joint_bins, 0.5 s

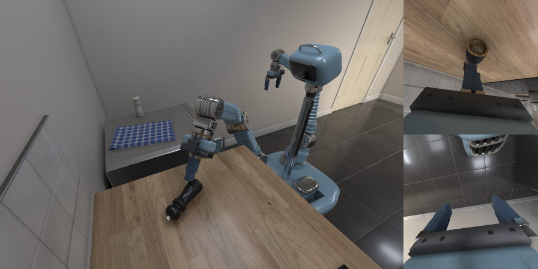R joints -12 12 16 64 -23 113 21, 424 -202 931, 0 0 -100, 0 100 0, 94. L joints 93 4 -49 42 23 83 -3, -191 689 988, -34 49 -80, -83 -56 1, 0. Torso joints 239. Camera -575 806 1405, 77 -33 -55, -41 -91 -4

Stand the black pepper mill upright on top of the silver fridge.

128 128 128 128 128 128 128 255 137 135 126 122 141 130 124 0 128
